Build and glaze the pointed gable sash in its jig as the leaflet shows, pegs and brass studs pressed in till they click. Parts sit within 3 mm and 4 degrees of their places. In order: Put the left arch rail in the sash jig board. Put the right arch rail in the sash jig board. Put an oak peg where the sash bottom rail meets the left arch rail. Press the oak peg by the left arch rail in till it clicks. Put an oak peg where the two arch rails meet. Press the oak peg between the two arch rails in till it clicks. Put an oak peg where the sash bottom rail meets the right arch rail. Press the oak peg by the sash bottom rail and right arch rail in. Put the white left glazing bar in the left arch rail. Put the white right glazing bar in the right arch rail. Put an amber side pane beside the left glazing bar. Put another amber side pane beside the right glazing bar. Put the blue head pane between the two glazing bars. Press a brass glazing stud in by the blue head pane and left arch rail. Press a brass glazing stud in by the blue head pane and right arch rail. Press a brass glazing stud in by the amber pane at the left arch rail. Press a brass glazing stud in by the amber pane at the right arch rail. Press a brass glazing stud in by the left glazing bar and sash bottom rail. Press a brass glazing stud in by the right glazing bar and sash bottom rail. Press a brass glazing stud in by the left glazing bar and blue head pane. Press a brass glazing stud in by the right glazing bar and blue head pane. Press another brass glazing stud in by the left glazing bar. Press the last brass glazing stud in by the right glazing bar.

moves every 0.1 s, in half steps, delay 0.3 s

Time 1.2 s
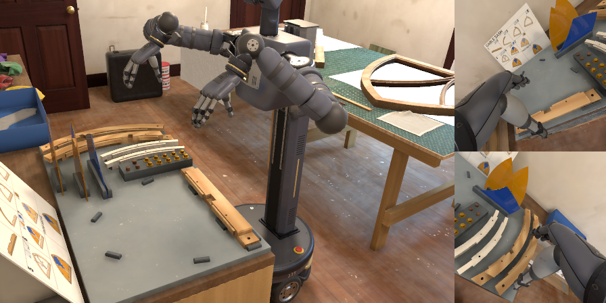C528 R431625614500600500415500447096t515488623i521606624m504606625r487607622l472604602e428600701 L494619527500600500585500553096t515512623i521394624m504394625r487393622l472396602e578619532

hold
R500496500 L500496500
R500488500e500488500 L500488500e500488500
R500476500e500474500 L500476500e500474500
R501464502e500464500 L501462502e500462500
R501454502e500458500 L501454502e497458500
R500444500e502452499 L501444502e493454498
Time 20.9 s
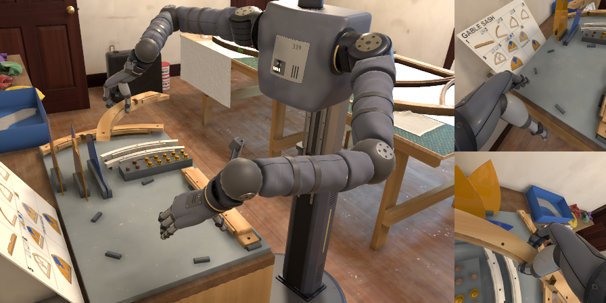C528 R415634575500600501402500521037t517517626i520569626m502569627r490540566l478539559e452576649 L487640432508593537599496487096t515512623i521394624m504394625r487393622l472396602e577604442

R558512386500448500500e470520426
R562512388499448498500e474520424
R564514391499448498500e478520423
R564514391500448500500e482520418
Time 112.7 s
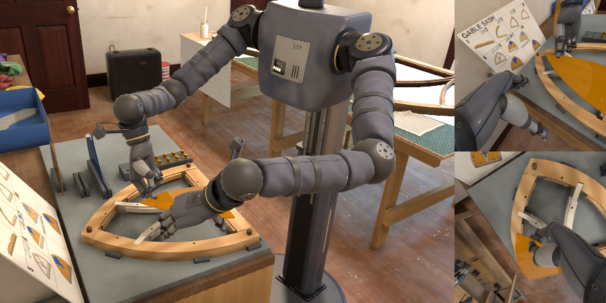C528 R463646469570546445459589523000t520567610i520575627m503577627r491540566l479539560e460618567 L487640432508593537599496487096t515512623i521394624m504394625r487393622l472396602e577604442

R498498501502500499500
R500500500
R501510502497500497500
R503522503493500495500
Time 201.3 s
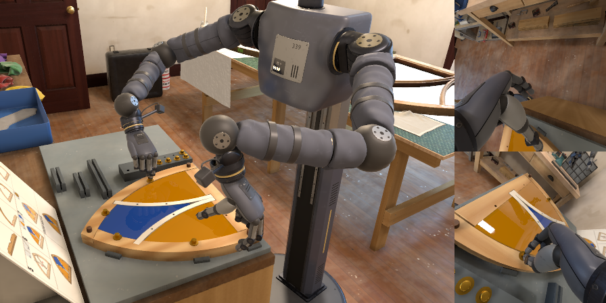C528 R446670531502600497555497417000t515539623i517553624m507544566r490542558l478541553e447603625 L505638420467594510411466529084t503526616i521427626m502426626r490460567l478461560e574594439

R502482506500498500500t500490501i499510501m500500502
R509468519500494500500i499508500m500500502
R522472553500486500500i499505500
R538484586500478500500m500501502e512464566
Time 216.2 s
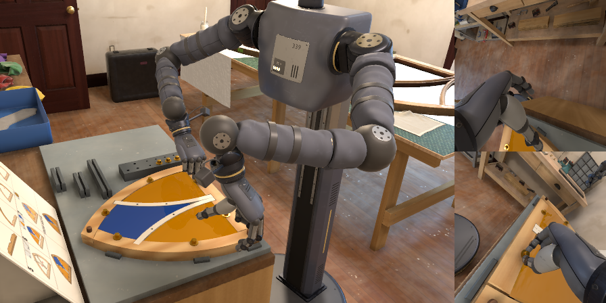C528 R481671531502600497555497417001t515536624i516558625m507545563r490542556l478541551e450608627 L505638420468594510411466529084t503526615i521427626m502426626r490460567l478461560e574594439

R501536502t500505499
hold
Rm500500501r500499501l500500501
R500524503m500500502
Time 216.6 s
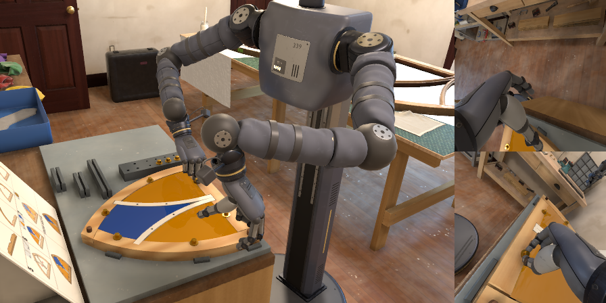C528 R482672531501600496555496417001t516535624i516558625m507545563r490543556l478542551e451609627 L505637421467594510411466529084t503526615i521427626m502426626r490460567l478461560e574594439

R500510503i501496499
R500500503i500496499
R500492503
R501486502r500500501
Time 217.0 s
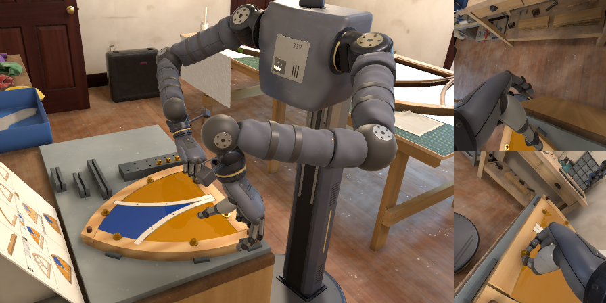C528 R482672531501600497555497417001t516535624i516558625m507545565r490542558l478541553e451609627 L505638420467594510411466529084t503526615i521427626m502426626r490460567l478461560e574594439

R500482500
R500486500
hold
Rl501499501
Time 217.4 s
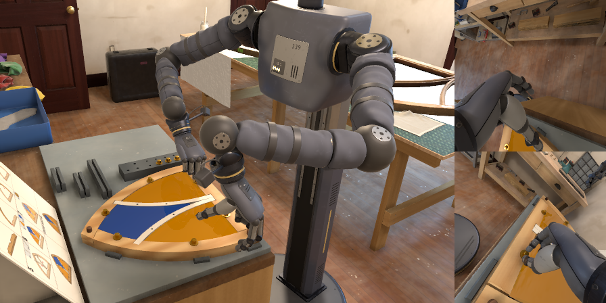C528 R482671531502600497555497417000t516536624i516558625m507545566r490542558l478541553e450608627 L505638420468594510411466529084t503526615i521427626m502426626r490460567l478461560e574594439

Rt499497502i499503502m499499509r500498507l501498507
R501498502t499496501i499503501m499499505r500499504l500499504
R498484504t499495501i499504501l500499503
R489472509500496500500t500493500i500506500m500500502r500500502l500500502
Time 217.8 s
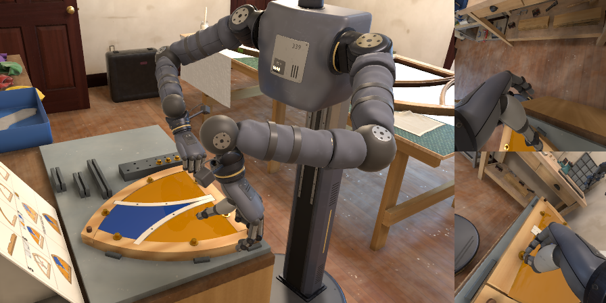C528 R481669531502600497555497417000t516540623i516554624m507545566r490542559l479541553e450608628 L505638420468594510411466529084t503526615i521427626m502426626r490460567l478461560e574594439

R464472529500486500500t500492500i499508500m500500502
R438482548500476500500i499507500m500500502
R417492566500470500500m500500501r500500501
R408496574500466500500m500500501
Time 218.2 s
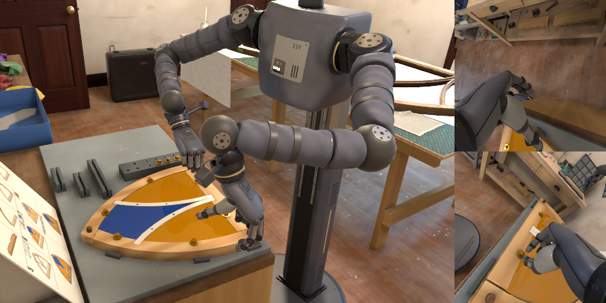C528 R480665533502600497557496418003t515533624i516560625m506544572r490540564l479539558e450606629 L505638420468594510411466529084t503526615i521427626m502426626r490460567l478461560e574594439

R407498576500464500500
R411502572500464500500
R429518556500472500500
R452536539503482500500
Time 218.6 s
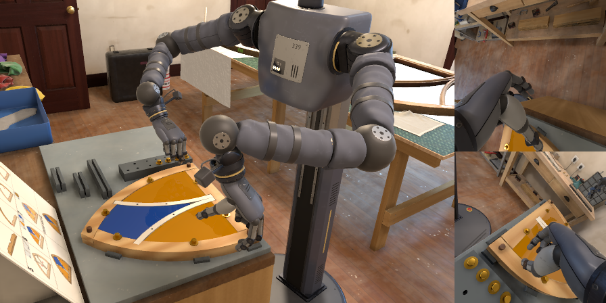C528 R462664547502600497574497433011t515529624i515565625m506544574r490540565l479539559e450598637 L505638420468594510411466529084t503526615i521427626m502426626r490460567l478461560e574594439

R477544520503490500500e497510487
R492538507
R500522500
hold
